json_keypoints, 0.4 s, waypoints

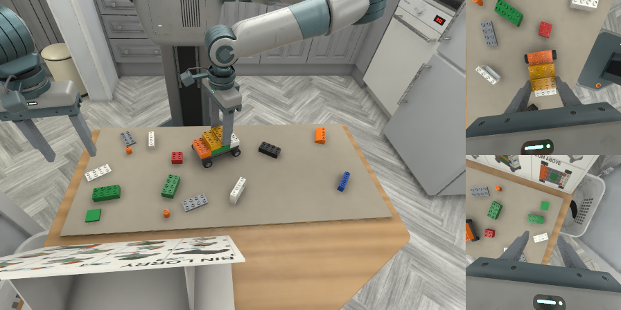R 650 -221 158, 1 0 -100, 15 -99 0, 76. L 520 126 86, 0 0 -100, -91 -42 0, 62. Base. Camera 1064 92 594, -67 9 -74, 8 100 5
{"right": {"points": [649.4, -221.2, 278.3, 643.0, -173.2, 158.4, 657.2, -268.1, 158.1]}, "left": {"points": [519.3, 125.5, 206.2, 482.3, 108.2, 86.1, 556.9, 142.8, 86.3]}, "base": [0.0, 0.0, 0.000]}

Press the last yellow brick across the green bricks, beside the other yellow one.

{"right": {"points": [648.8, -221.3, 278.7, 642.4, -173.5, 158.8, 656.6, -268.4, 158.6]}, "left": {"points": [518.2, 125.0, 184.2, 485.6, 109.9, 64.1, 551.4, 140.3, 64.3]}, "base": [0.1, 0.0, -0.001]}
